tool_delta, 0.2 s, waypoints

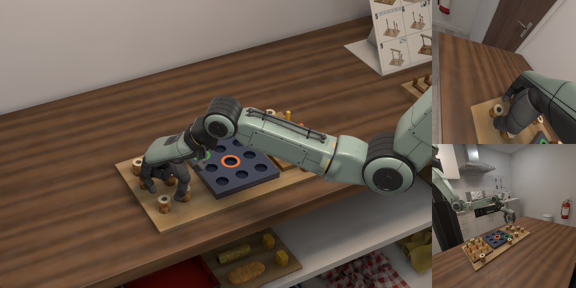R -80 1102 1191, 0 100 0, -93 0 36, 26, tips 20 25 149, 20 87 150, 8 52 90, -13 48 80. Camera 1174, 2 63 78, 100 -3 0

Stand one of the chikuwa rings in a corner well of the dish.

R500500503500500500497t500504500i500499500m500500500r500500500
